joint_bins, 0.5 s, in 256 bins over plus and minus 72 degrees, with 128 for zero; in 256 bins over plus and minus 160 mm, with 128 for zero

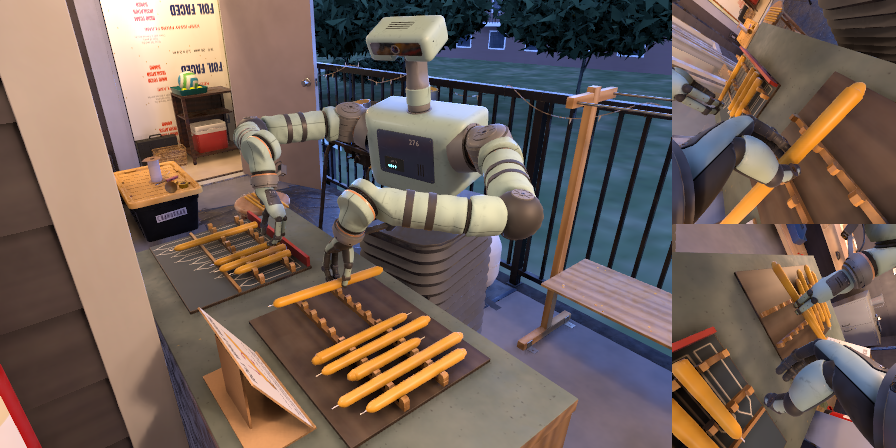R joints 90 49 -65 95 110 -83 0, 544 -71 989, 22 -28 -93, 13 96 -26, 28, tips 12 19 104, 18 60 106, 3 60 106. L joints 76 56 -57 99 118 -86 -19, 519 138 940, 19 22 -96, 9 97 24, 15, tips 12 -27 104, 17 -53 105, 3 -54 105. Torso joints 218. Base. Camera 1080 711 1468, -63 -64 -44, -70 71 -4

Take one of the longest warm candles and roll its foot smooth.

134 118 124 133 115 128 138 90 128 128 128 128 128 128 128 128 128 120 111 133 148 82 156 154 0 128 128 128 128 128 128 128 128 128 128 128 128 128
